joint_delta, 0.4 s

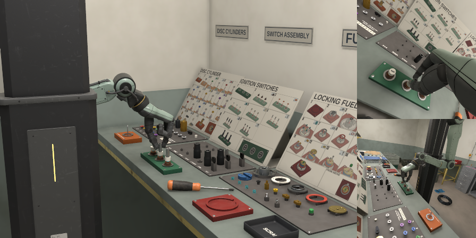R joints 96 -17 122 8 -66 -12, 83 -384 897, 0 -4 -100, 8 -100 4, 0, tips 19 42 148, 22 69 150, 8 54 76, -13 51 67. Torso joints 757. Base. Camera -1456 63 1347, 92 -31 -22, -32 -95 -1

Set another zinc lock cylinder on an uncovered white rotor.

R500500500500500500506t500494500i499505500m500499500r500499501 B500500500
